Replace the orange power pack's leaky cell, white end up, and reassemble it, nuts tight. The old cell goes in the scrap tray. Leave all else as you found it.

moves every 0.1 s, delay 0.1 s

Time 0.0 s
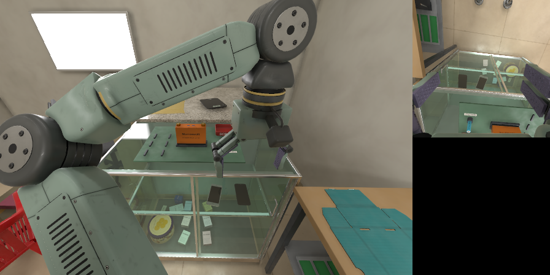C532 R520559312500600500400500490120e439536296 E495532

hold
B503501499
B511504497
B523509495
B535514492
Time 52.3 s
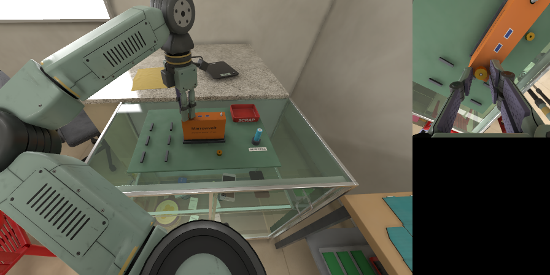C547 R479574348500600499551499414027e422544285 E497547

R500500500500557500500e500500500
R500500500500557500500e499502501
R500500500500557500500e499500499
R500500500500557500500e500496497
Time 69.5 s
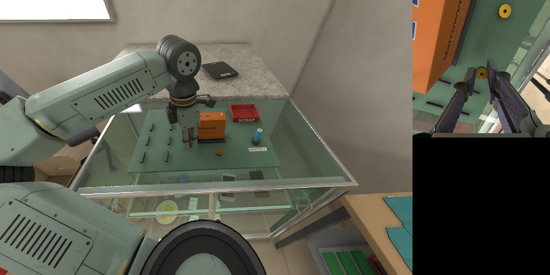C547 R482593330500600500528500404018e414552274 E497547

R500524500500524500500e496514501
R500513500500513500500e498504498
R500504500e500498498
hold
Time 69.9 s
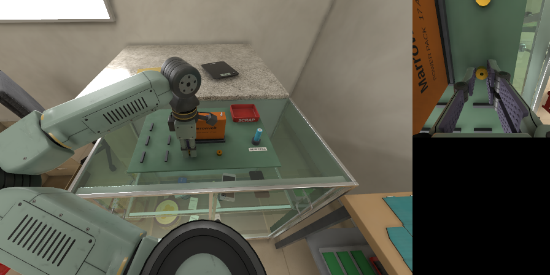C547 R482600330500600500506500400018e413555274 E497547

R500500500500500500500
hold
R500500500
R500503500
R500506500
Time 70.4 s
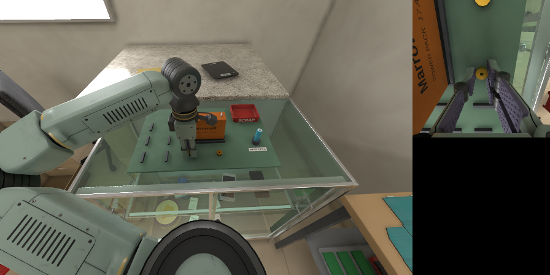C547 R482600330500600500506500400018e413555274 E497547

R500506500
R500503500500500500515
hold
hold
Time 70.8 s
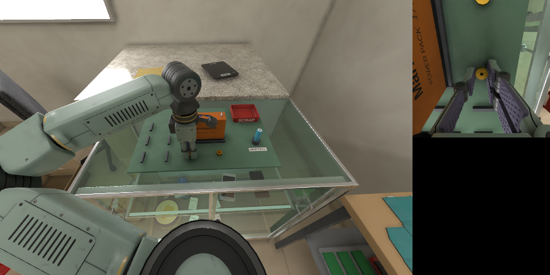C547 R482602330500600500506500400021e413556274 E497547

hold
hold
hold
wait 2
R500490500
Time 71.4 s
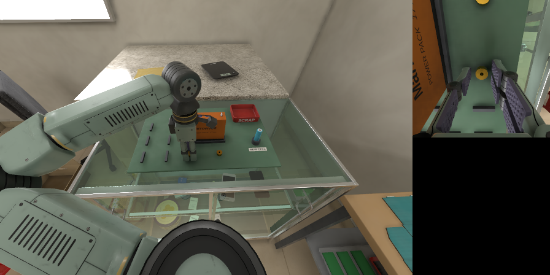C547 R482602330500600500506500400033e413556274 E497547

R500478500
R501465500
R500456500
R501451501
